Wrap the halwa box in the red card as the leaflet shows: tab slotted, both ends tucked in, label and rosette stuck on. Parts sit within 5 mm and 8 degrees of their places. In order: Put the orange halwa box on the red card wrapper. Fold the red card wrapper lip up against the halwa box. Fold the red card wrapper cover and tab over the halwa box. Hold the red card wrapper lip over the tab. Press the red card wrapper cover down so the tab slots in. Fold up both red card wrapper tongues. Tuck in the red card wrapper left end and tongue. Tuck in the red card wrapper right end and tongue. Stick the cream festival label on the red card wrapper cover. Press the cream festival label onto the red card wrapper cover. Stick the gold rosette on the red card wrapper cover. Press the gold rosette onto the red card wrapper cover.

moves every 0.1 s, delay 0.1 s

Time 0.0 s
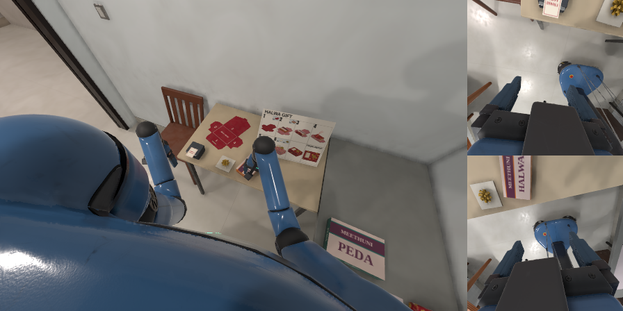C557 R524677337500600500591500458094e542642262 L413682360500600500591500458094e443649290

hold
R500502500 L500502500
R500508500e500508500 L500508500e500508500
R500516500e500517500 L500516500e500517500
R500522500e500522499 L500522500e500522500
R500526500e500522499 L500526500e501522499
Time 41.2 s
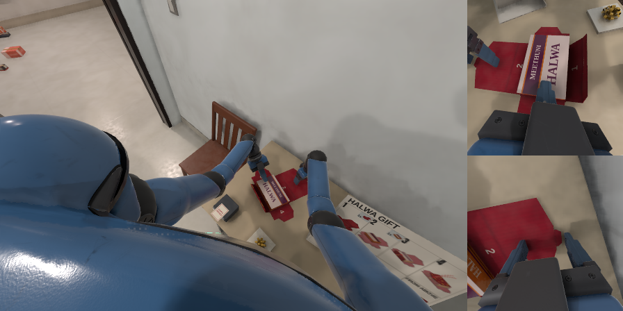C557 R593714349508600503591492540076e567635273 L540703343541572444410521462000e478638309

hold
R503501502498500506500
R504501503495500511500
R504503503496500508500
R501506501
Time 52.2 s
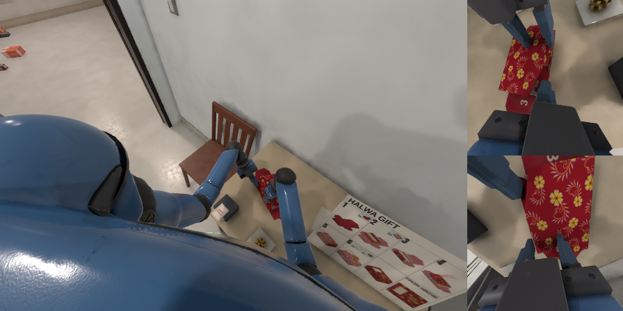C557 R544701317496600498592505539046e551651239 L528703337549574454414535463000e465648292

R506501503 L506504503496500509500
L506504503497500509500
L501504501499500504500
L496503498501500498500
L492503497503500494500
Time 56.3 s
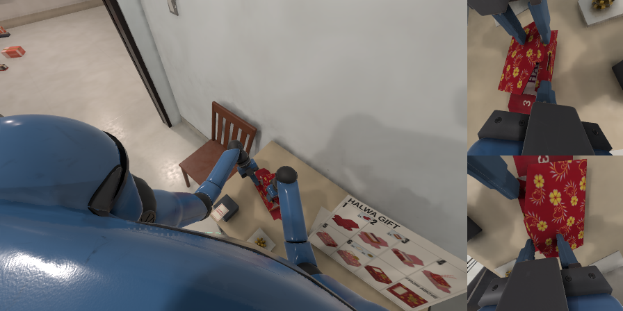C557 R546698318500600500592500539046e550651239 L529702337550574454414535463000e466648293

L496504498
R500500500
hold
L499503500
hold
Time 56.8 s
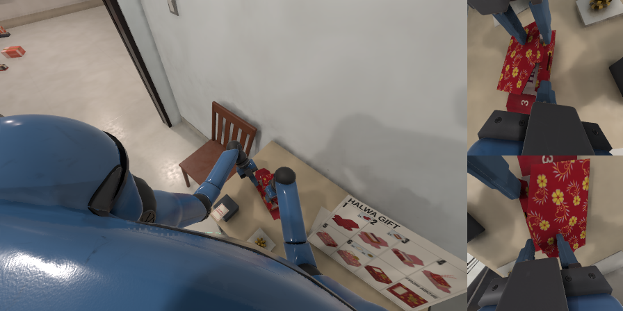C557 R545698317500600500592500539046e550651239 L528703337550574454414535463000e465648292

hold
hold
R499503500 L500503500498500504500
R497505500 L501503500497500508500
R497506499 L501503501497500509500
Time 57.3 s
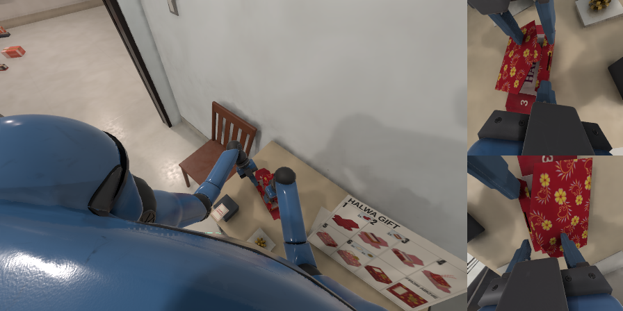C557 R544699317500600500592500539062e550651239 L528703337548574453413533463000e466648293

R498506499 L501503500497500509500
R498505499 L501503500497500508500
R498504500 L500503500498500505500
R499503500 L500504500499500503500
R499502500
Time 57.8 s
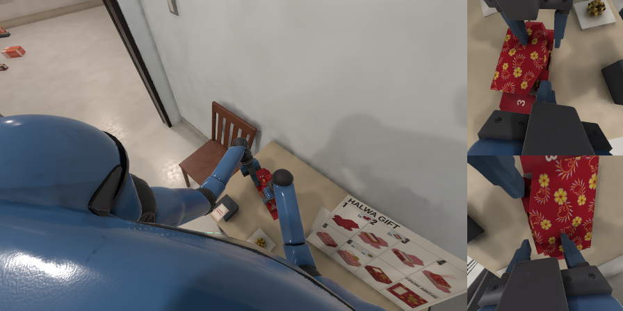C557 R543701317500600500592500539062e550651238 L528703337538577449410519462000e469646297

hold
R500501501
hold
hold
R500501501
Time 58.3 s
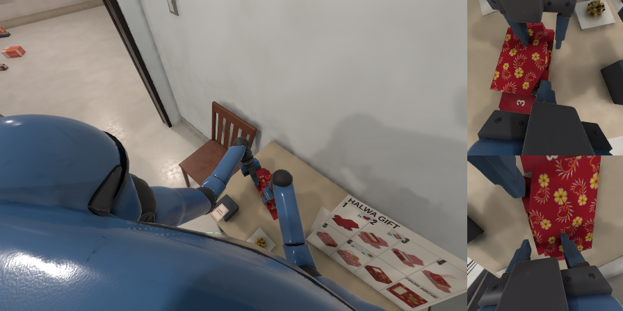C557 R543702317500600500592500539062e550651238 L528703337537578449409518462000e470646298

R499502501
R499502500
R500502500
hold
hold
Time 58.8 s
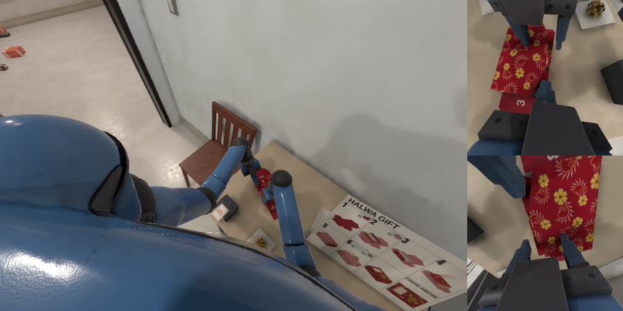C557 R542703317500600500592500539062e550651237 L528703337537578449409518462000e470646297

hold
R500502501 L500503500
hold
R499502500 L501504500
R499502500500500499500 L501504500
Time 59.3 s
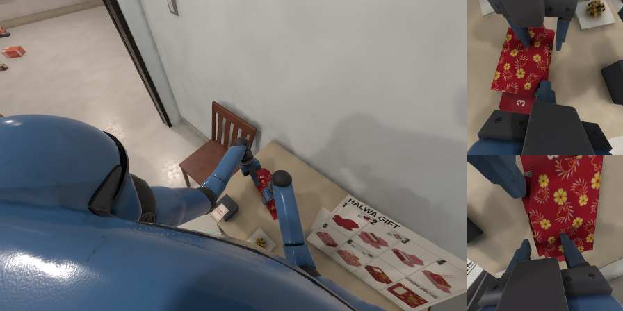C557 R542703317500600500592500539062e550651237 L528703337537578449409518462000e470646298

R500503500 L501503500
R501503501501500499500 L501503500
R501504501 L502503501
R501504501500500499500
R501505501
